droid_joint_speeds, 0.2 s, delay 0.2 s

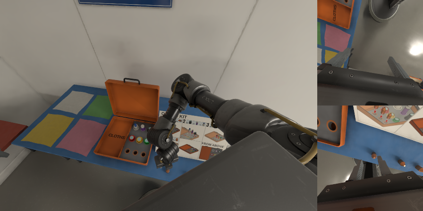R joints 73 12 -128 126 -65 -38 29, 273 -148 105, 2 0 -100, -13 -99 0, 42. L joints 147 51 -131 139 -70 27 -130, 361 340 475, 0 -1 -100, -87 50 0, 110. Torso joints 919. Base. Head -26 49. Camera 121 -34 812, 59 -29 -75, -43 -90 0

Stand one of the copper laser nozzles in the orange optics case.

[-0.16, 0.07, -0.01, -0.16, 0.10, -0.10, -0.24, 0.61, 0.00, 0.01, 0.00, 0.01, 0.00, 0.00, 0.00, 0.00, 0.001, 0.000, 0.000, 0.00, 0.00, 0.00]
